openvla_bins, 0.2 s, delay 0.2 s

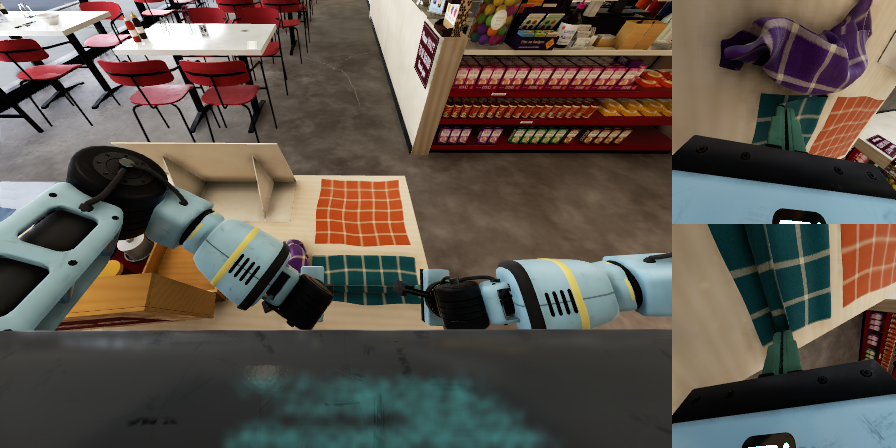R 211 167 618, 1 15 99, 1 -99 15, 1. L -50 161 621, 0 14 99, 0 -99 14, 2. Base. Head 0 52. Camera 622, 0 -62 -78

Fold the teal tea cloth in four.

128 131 129 128 128 128 0 128 131 129 128 128 128 0 128 128 128 128 128
